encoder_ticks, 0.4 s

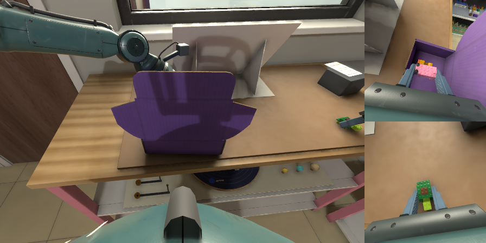R joints 96 81 -110 73 -71 53 -31, 495 -569 26, 45 13 -89, 28 -96 0, 31. L joints 114 27 -118 98 131 -40 143, 470 -13 121, 3 -59 -81, -100 -5 0, 47. Torso joints 259. Base. Head 0 46. Camera 110 0 428, 70 0 -72, 0 -100 0
3144,2974,800,2884,1243,2649,1695,31,3340,2357,705,3164,3543,1594,3670,47,259,0,0,2048,2049,2568

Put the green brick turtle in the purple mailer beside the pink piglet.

3143,2974,801,2884,1242,2649,1695,0,3245,2327,675,3159,3496,1657,3630,38,259,0,0,2048,2051,2567
